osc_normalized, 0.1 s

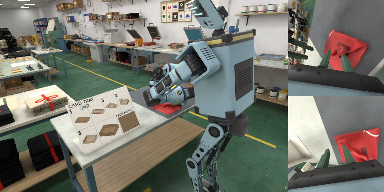R 444 139 900, -12 31 -94, -5 -95 -30, 40. L 320 65 860, 78 -2 -62, -61 -16 -77, 33. Base. Camera -513 1046 1474, 71 -58 -40, -65 -76 -5

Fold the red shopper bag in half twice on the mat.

[0.000, 0.000, 0.000, 0.000, 0.000, 0.000, 0.27, 0.007, 0.014, -0.003, -0.039, 0.005, 0.028, 0.54, 0.000, 0.000, 0.000]
